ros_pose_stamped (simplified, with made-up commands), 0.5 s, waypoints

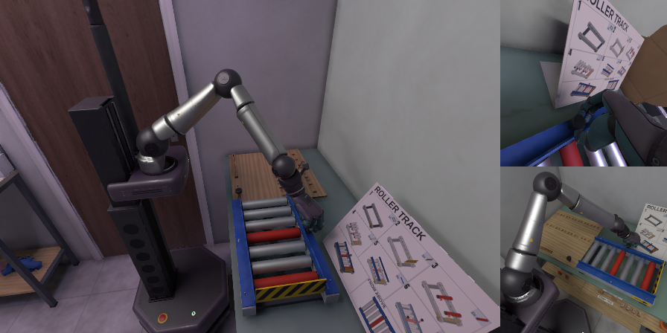R 591 -275 108, 0 1 -100, 64 -77 -1, 22, tips 14 26 124, 24 66 126, 6 60 124, -10 42 56, -22 42 51. Base. Camera 325 -833 745, 9 83 -55, 99 -13 -3
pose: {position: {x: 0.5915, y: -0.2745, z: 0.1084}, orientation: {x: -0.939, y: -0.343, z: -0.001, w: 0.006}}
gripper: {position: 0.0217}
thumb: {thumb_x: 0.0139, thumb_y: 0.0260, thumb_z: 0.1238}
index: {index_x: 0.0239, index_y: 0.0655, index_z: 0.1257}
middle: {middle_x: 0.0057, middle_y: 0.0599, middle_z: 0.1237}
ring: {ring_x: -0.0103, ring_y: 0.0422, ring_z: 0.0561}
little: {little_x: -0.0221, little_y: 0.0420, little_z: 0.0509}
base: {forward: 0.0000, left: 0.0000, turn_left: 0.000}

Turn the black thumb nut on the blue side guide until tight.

pose: {position: {x: 0.5962, y: -0.2691, z: 0.1104}, orientation: {x: -0.996, y: 0.089, z: -0.002, w: -0.001}}
gripper: {position: 0.0058}
thumb: {thumb_x: 0.0216, thumb_y: 0.0515, thumb_z: 0.1153}
index: {index_x: 0.0211, index_y: 0.0484, index_z: 0.1202}
middle: {middle_x: 0.0058, middle_y: 0.0513, middle_z: 0.1207}
ring: {ring_x: -0.0106, ring_y: 0.0423, ring_z: 0.0560}
little: {little_x: -0.0216, little_y: 0.0415, little_z: 0.0510}
base: {forward: -0.0004, left: 0.0003, turn_left: 0.000}
